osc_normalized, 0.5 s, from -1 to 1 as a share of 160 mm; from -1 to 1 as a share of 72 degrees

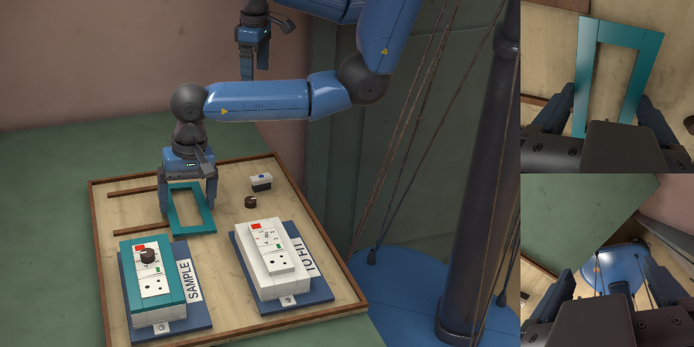R 461 -4 148, 0 0 -100, 0 -100 0, 94. L 463 393 31, 8 5 -100, -81 -58 -10, 85. Base. Camera -25 1311 775, 28 -79 -55, -94 -34 0

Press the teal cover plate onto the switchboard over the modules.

[0.000, 0.000, 0.000, 0.000, 0.000, 0.000, -1.00, -0.185, 0.092, 0.307, -0.004, 0.010, 0.000, -0.59, 0.000, 0.000, 0.000]
